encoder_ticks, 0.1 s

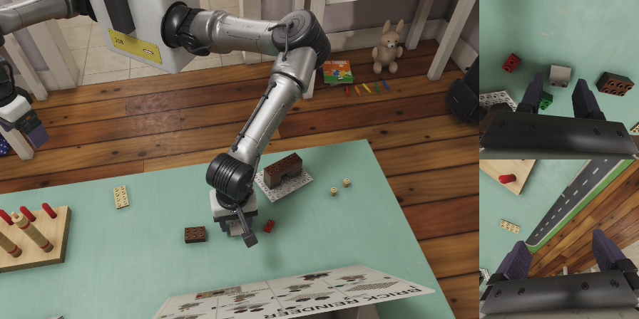R joints 104 -2 -83 66 -80 102 -111, 542 95 195, 0 0 -100, 0 -100 0, 94. L joints -22 113 1 94 112 -68 44, 431 584 43, 0 0 -100, 64 -76 0, 46. Torso joints 83. Base. Camera 775 846 805, -51 -36 -78, -52 85 -5
3233,2028,1105,2793,1142,3206,788,94,1799,3339,2061,3115,3322,1276,2552,46,83,0,0,2048

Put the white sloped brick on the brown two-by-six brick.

3233,2028,1105,2794,1142,3206,788,94,1785,3335,2064,3115,3317,1287,2553,46,83,0,0,2048
